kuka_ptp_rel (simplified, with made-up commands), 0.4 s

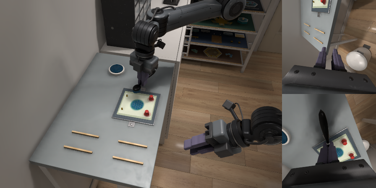R joints -23 1 0 114 -41 -88 5, 289 -198 64, 5 1 -100, -59 81 -2, 5. L joints -28 46 -48 121 21 -27 107, 259 135 90, 62 -36 -69, -60 35 -72, 20. Torso joints 679. Base. Camera 498 385 641, -23 -65 -72, -94 33 0

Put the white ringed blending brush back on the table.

R: PTP_REL {A1 -7.66, A2 3.18, A3 3.44, A4 3.74, A5 12.36, A6 8.39, A7 14.39}
R: GRIP(0.0)
